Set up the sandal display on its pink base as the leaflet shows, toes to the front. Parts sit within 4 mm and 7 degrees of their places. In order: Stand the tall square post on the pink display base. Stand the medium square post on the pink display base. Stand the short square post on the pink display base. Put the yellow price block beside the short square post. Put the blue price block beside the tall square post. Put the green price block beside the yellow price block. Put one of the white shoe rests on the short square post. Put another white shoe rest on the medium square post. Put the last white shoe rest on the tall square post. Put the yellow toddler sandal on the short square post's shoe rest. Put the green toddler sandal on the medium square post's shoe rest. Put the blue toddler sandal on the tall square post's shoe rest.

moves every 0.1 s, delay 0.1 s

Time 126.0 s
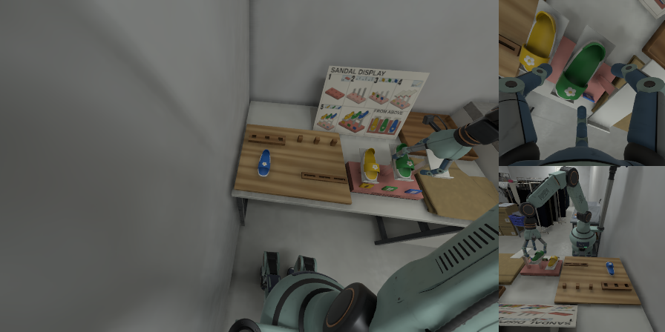C559 R644618330501598522599501489098t500443647i550529647m451528646e584520264

R458483501503502495500
R450490503505501492500
R446496504508501492500
R445500504509502493500
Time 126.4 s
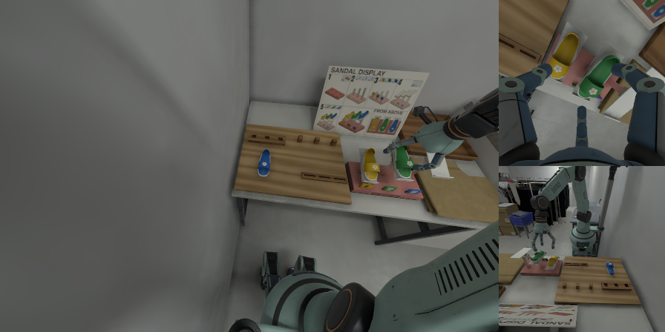C559 R626612331510595528599493487098t500443647i550529647m451528646e567510255

R446503505510501495500
R447506506510500497500
R447508506510500500500
R446508506508500502500
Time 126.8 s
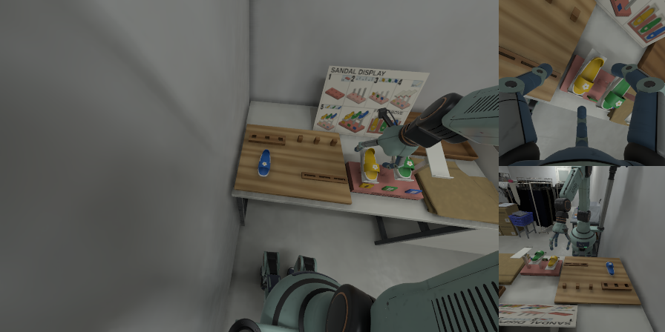C559 R602614334518589542598488484098t500443647i550529647m451528646e557506246

R448509507506500504500
R448511507504499506500
R447512508500498507500
R447512508497499508500
